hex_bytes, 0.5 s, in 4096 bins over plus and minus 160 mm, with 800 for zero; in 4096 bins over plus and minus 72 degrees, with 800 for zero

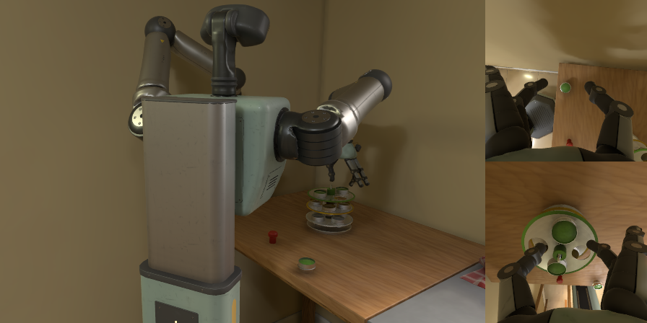R 382 398 1469, -1 100 -1, 68 0 -74, 66, tips 0 -43 145, 23 93 137, 0 41 146, -23 96 135. L -109 283 1524, -29 87 40, 81 0 59, 59, tips 0 40 145, 23 -101 131, 0 -38 147, -23 -102 129. Base. Camera 582, 0 22 98, 100 -1 0

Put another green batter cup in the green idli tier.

3189F98237FE71E7E164F8008008008008147E98008008008008097F17FC7FF7FA80080080086C800800800800800800800800800800800800800800800
